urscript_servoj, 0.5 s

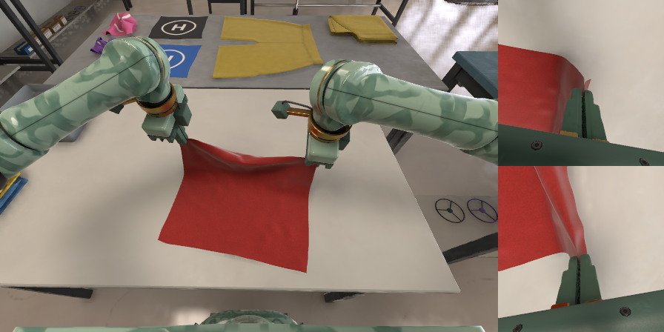R joints 82 37 -76 119 109 -122 40, 458 -139 132, 21 -3 -98, 96 -17 21, 2. L joints 74 36 -63 106 106 -122 3, 520 162 133, 20 -4 -98, 97 -16 20, 2. Torso joints 290. Base. Head 0 54. Camera 158 0 516, 59 0 -81, 0 -100 0
servoj([1.4292, 0.6458, -1.3347, 2.0752, 1.9063, -2.1340, 0.6963]) # right
rq_move(250) # right
servoj([1.2839, 0.6307, -1.0912, 1.8518, 1.8436, -2.1334, 0.0554]) # left
rq_move(251) # left
set_torso([0.290])
set_base([0.000, 0.000, 0.0000])
set_head([-0.0015, 0.9430])

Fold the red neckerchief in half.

servoj([1.4318, 0.6487, -1.3382, 2.0863, 1.9078, -2.1344, 0.7060]) # right
rq_move(255) # right
servoj([1.2841, 0.6360, -1.0939, 1.8651, 1.8446, -2.1336, 0.0648]) # left
rq_move(255) # left
set_base([0.000, 0.000, -0.0001])
